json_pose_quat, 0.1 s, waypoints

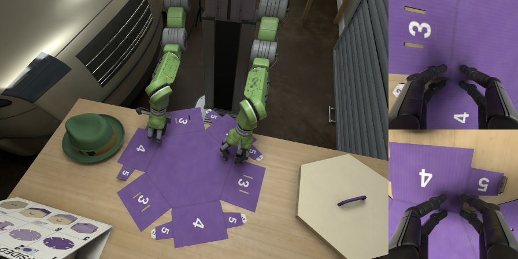R 587 -169 21, 18 -15 -97, -98 -8 -17, 24, tips 19 -20 146, 18 20 147, -18 20 146, -18 -20 147. L 606 162 23, 22 -15 -96, -1 -99 15, 24, tips 18 20 147, 18 -20 147, -18 -23 147, -18 20 147. Base. Camera 1042 181 868, -52 -20 -83, -27 96 -6
{"right": {"position": [0.587, -0.169, 0.021], "rotation": [0.004, -0.725, 0.678, -0.118], "gripper": 0.024, "thumb": [0.019, -0.020, 0.146], "index": [0.018, 0.020, 0.147], "middle": [-0.018, 0.020, 0.146], "ring": [-0.018, -0.020, 0.147]}, "left": {"position": [0.606, 0.162, 0.023], "rotation": [0.075, 0.991, 0.005, 0.109], "gripper": 0.024, "thumb": [0.018, 0.020, 0.147], "index": [0.018, -0.020, 0.147], "middle": [-0.018, -0.023, 0.147], "ring": [-0.018, 0.020, 0.147]}, "base": [0.000, 0.000, 0.000]}

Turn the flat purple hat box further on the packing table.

{"right": {"position": [0.651, -0.200, 0.020], "rotation": [0.007, -0.724, 0.679, -0.123], "gripper": 0.023, "middle": [-0.018, 0.019, 0.147], "ring": [-0.018, -0.021, 0.148]}, "left": {"position": [0.548, 0.115, 0.021], "rotation": [0.075, 0.992, 0.005, 0.105], "gripper": 0.023, "middle": [-0.018, -0.017, 0.146], "ring": [-0.018, 0.021, 0.147]}, "base": [0.000, -0.001, 0.000]}
